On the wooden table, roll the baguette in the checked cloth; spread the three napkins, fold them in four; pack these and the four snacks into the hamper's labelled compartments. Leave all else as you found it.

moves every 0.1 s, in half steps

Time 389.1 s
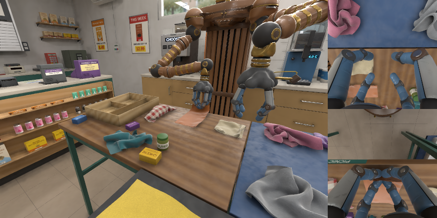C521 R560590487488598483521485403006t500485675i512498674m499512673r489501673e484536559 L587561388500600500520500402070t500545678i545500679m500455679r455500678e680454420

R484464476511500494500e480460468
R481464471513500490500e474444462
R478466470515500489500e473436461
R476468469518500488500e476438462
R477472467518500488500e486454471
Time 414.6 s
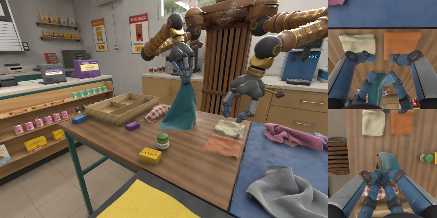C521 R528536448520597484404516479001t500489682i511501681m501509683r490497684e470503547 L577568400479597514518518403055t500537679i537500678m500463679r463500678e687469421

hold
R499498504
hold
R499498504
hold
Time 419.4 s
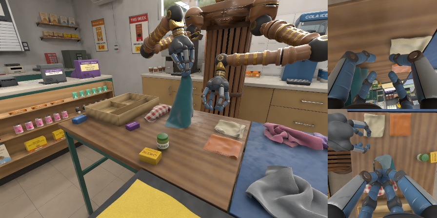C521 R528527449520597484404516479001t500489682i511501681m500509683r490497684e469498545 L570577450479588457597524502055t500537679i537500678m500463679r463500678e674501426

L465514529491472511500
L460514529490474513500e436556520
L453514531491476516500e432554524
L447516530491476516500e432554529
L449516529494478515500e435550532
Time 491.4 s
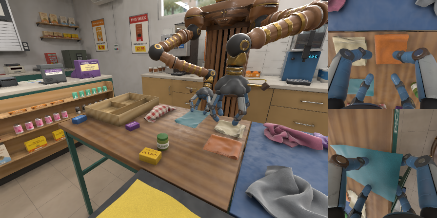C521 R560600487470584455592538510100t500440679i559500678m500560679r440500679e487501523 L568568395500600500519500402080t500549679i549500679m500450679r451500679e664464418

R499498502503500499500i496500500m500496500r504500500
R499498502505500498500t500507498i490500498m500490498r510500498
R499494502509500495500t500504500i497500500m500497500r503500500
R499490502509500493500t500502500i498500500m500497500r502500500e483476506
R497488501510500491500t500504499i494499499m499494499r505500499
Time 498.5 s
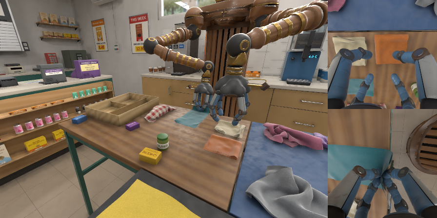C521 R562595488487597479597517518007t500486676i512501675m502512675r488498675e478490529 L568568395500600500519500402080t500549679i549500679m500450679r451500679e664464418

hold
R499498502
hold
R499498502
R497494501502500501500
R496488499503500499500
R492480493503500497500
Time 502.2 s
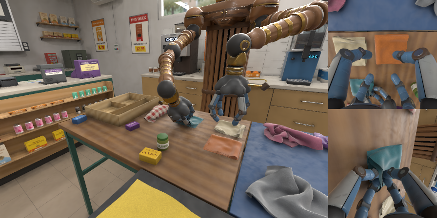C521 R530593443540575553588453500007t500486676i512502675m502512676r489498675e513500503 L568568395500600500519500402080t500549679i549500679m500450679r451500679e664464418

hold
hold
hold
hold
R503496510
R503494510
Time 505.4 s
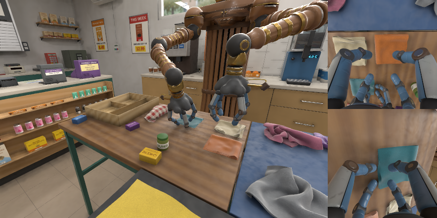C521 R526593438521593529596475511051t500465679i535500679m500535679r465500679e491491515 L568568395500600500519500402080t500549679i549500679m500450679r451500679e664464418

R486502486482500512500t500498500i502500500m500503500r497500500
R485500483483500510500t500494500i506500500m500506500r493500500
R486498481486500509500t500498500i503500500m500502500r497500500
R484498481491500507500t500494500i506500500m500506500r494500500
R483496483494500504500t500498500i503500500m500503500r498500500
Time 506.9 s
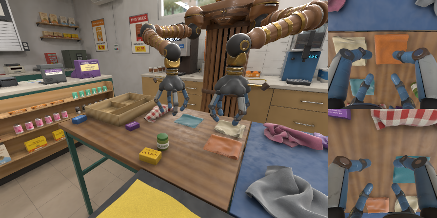C521 R509572435500600500598500518087t500447679i553500679m500553679r447500679e473469528 L568568395500600500519500402080t500549679i549500679m500450679r451500679e664464418

R478466534t500494500i507500500m500507500r493500500
R480470539500498500500t500498500i502500500m500502500r498500500e478480528
R478474543t500494500i507500500m500507500r493500500e476478533
R480478546t500498500i502500500m500502500r498500500
R482482545501498498500t500494500i506500500m500506500r494500500
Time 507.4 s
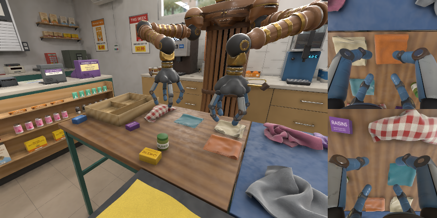C521 R503564445499600499598501519100t500440679i560500679m500560679r440500679e466462539 L568568395500600500520500402080t500549679i549500679m500450679r451500679e665464418

R485488542t500498500i502500500m500502500r498500500
R489494532t500496500i504500500m500504500r496500500
R494498521i503500500r497500500
R498498510
R500498504502500501500
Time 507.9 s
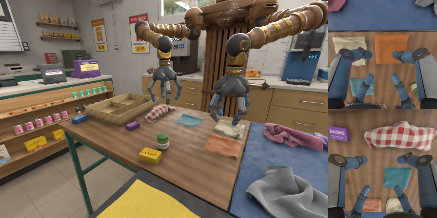C521 R500563452500600499598500520109t500435679i564500679m500564679r436500679e462461546 L567568395500600500520500402080t500549679i549500679m500450679r451500679e664464418

hold
hold
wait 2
R500500500
R499500497
hold
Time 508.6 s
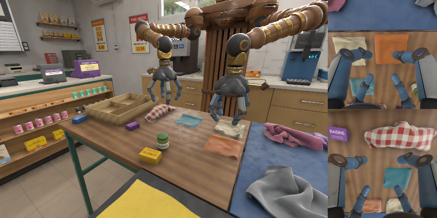C521 R500563452500600500598500520109t500435679i564500679m500564679r436500679e463461545 L567568395500600500519500402080t500549679i549500679m500450679r451500679e664464418

hold
hold
R499498508i501500500m500501500r499500500 L498498510
R495498513t500498500i503500500m500503500r497500500 L493498519
R491500522e492500514 L484498535
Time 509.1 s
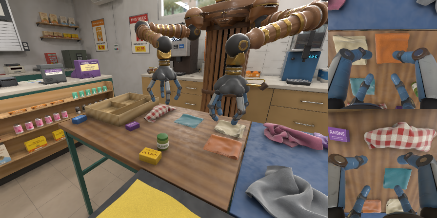C521 R500563453500600500598500520110t500435679i565500679m500565679r435500679e462461546 L567568397500600500520500402080t500549679i549500679m500450679r451500679e664464418

R487502532t500498500e489498522 L478498549
R484504539t500496500i503500500m500504500r497500500e488496525 L474500560
R484508541t500497500m500503500 L471504568500502500500
R484508539t500495500i505500500m500505500r495500500 L469502567
R484510539t500498500i503500500m500503500r497500500 L467504566e461506501
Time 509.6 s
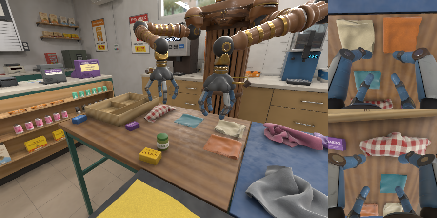C521 R495565463500600500598500520119t500430679i569500679m500569679r431500679e458460554 L559569413500600500519500402080t500549679i549500679m500450679r451500679e658464418

R486512535t500495500i505500500m500506500r495500500 L468506565e456502502
R489514532t500498500i503500500m500503500r497500500 L468506565500502500500
R491518533t500494500i506500500m500506500r494500500 L466510564
R490516530t500498500i503500500m500502500r497500500 L463510565
R493518529t500494500i506500500m500506500r494500500 L461518571e448518507
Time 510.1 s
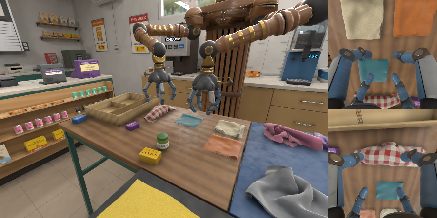C521 R492570471500600500598500520132t500424679i576500679m500576679r424500679e455462562 L549572431500600500518500402080t500549679i549500679m500450679r451500679e647466419

R493518527t500498500i503500500m500503500r497500500 L459524570500502500500e440520510
R494524526t500496500i504500500m500504500r496500500 L460528568e439524512
R497530525 L464532563
R499536523i502500500m500502500r498500500e500522506 L470534553
R500536517t500499500e499520502 L478534539501502503500
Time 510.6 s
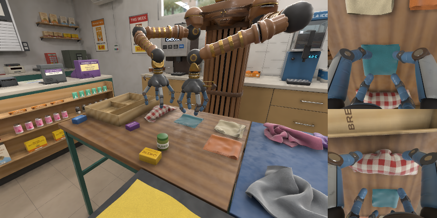C521 R490577478500600500598500520141t500420679i580500679m500580679r420500679e454465567 L539580448501600500517500401080t500549679i549500679m500450679r451500679e632471423

R500536511e501522496 L488538525
R504532506 L496542516
R502524501 L498532506
R504528501 L500534504500500500500
R504526501 L501528503
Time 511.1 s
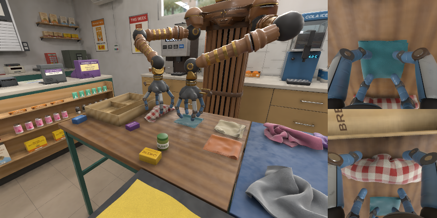C521 R490587480500600500598500520141t500419679i580500679m500580679r420500679e454471567 L536591452500600500516500401080t500549679i549500679m500450679r451500679e628480425

R502524501 L501522503
R502520501 L504516501
R502514501 L504510500e492504503
R504510501 L503504499
R504506501 L502500501
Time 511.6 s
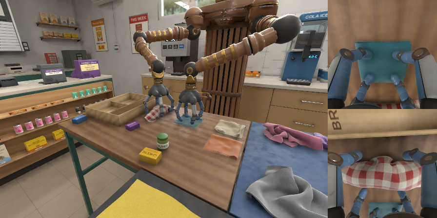C521 R490592480500600500598500520141t500419679i580500679m500580679r420500679e455475566 L536595452500600500516500401080t500549679i549500679m500450679r451500679e627481425

hold
L502500501r499500500
hold
Lm501501500
hold
Li501500500m500501499
hold
R503498499 Lr499501500
Lm500499500
hold
R504498501
Lt500501500
hold
Li501500499r499500500
Rt500502500i498500500m500498500r502500500
Rt500503500i496500500m500497500r504500500
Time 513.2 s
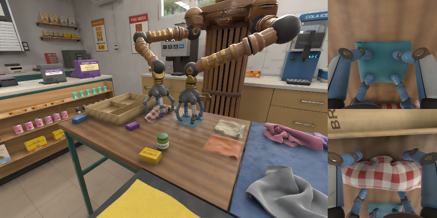C521 R490593480500600500598500520140t500420679i580500679m500580679r420500679e455475566 L536595452500600500516500401080t500550679i550500678m500451678r450500679e628481425

Rt500507500i491500500m500492500r509500500 Li500500501
Rt500500499i499500500m500499500r501500500
Rt500503500i495500500m500495500r505500500
Rt500499500i501500500m500500499r499500500 Lr499500501
Rt500501501i496500500m500497500r504500500
Rt500505500i491500500m500492500r509500500
Rt500501500i499500500m500499500r501500500
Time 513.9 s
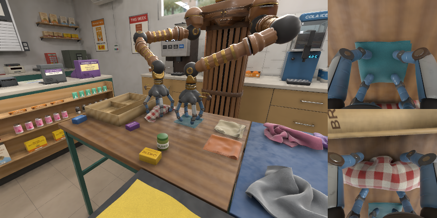C521 R490593480500600500598500520128t500425679i571500679m500572679r429500679e455475566 L536595452500600500516500401080t500550679i550500679m500451678r450500679e628481425

Rt500504500i496500500m500495500r504500500 Li499500500
Ri501500500m500500499r499500500
Rt500502500i496500500m500496500r504500500
Rt500505499i491500499m500492499r509500499 Lr498499500
Rt500504500i498500500m500498500r502500500
Rt500504500i496500500m500496500r504500500
Rt500501500i503500500m500503500r497500500 Li500500499r499500500
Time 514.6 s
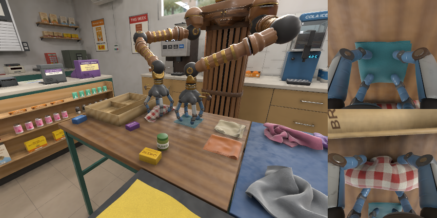C521 R490593480500600500598500520112t500433679i565500679m500565679r435500679e455475566 L536595452500600500516500401080t500550679i549500679m500451678r450500679e628481425

Rt500502500i500501500m500500501r499500500
Rt500503500i496500500m500496500r504500500
Rt500506499i490500499m500490499r510500499 Li501500500
Rt500508499i487500498m500487498r513500498
Rt500508499i489500498m500490498r511500498
Ri493500499m501494499r506500499 Lt500499500i500500501
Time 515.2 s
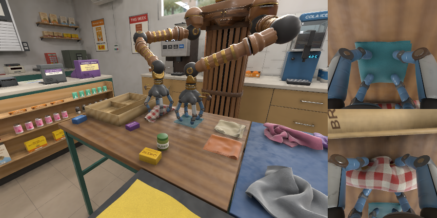C521 R490593480500600500598500520096t500440678i557499678m499556678r444501678e455475566 L536595452500600500516500401080t500550679i550500678m500451678r450500679e628482425

Rt500504500m501496500r505499500
Rt500502500i497501500m501497500r502499500
Rt500500501i499502501m501500501r500499501
Rt500504500i494502500m502495500r506499500 Lt500501500
Rt500508499i489502498m502490498r511499498 Lr500501501
Rt500509498i488501497m501489498r512499497
Rm502489498
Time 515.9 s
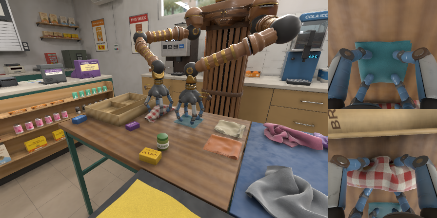C521 R490593480500600500598500520093t500442679i555497678m497555678r445503678e455475566 L536595452500600500516500401080t500550679i549500679m500451678r451500679e628481425

Ri489502498m502489498
Ri489503498r511497498 Lr499500500
hold
hold
hold
Rt500508499m503490498
hold
hold
Rm503489498
Ri488503498 Lr499500500
Rr512497498
hold
Rt500508498 Li501500500
Li501500499
hold
hold
hold
Li500500501
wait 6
Li499500500
hold
hold
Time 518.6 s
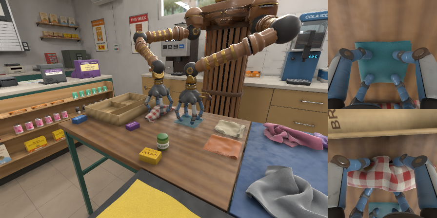C521 R490593480500600500598500520091t500443679i554496679m496554678r446504679e455475566 L536595452500600500516500401080t500550679i550500679m500451678r450500679e628482425

hold
hold
hold
Lr500501500
Lr500501500
Lr500501500
Li501500500r500499500
Lr500499500
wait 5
Li500499500r500501501
hold
hold
Lr499500500
Li500501500
L504500501
R502498501 L505500504
R502494501 L507500509
R502488501 L512500518
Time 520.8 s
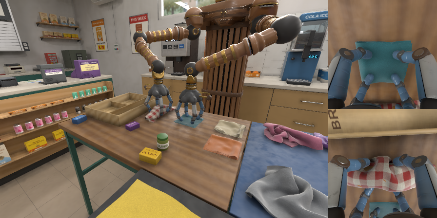C521 R490592480500600500598500520090t500444679i554496679m496553678r446504679e455475566 L537595454500600500516500401080t500550679i550501679m500451678r450501679e628482425

R502484501r512496497 L518500525
R504480501 L522500530i500499500
R504476500m504490498e500484494 L525500534500498500500r500499500
R503472499 L525500534
R503470499 L523500533
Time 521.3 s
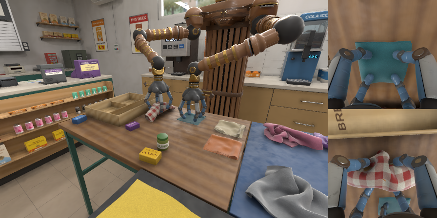C521 R490586480500600500598500520089t500444678i554496679m496553678r446504679e454471567 L543595462500600500517500402080t500550679i550500679m500451678r450500679e630482425

R502470501 L523500533r501500499e500500500
R499470502 L523500533500498500500e500500500
R497470501 L525498534e502504501
R498468499 L525498534e502506501
R498464499 L523500533r499500501e502506501
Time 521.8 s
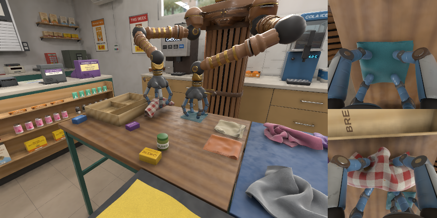C521 R489578479500600500598500520089t500444678i554496679m496553678r446504679e453466568 L549595471500600499518500402080t500550679i549500679m500451678r451500678e632482424

R497464501 L523500533501498498500e502508501
R497466501 L525500534e502508501
R497472501 L523500533e502508501
R500480500 L520500530e500502500
R500486500 L518500525
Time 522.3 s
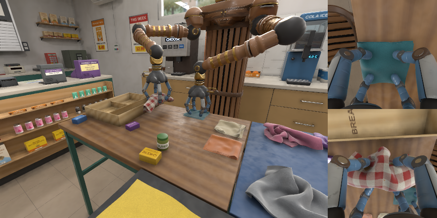C521 R488571480500600500598500520089t500444678i554496679m496553678r446504679e453461570 L554595479500600500519500402080t500550679i549500679m500451678r450500679e632483424

L513500516500498500500r501500500
L508500512
hold
R504498501 L504500501
hold
hold
